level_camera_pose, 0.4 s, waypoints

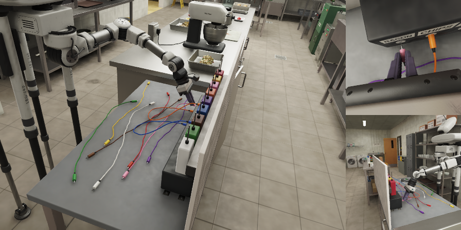R 162 668 1160, 47 87 -14, -31 1 -95, 10. Base. Camera 717, 5 55 84, 100 -9 0
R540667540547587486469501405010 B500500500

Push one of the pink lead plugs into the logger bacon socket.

R543667539547587486469501405000
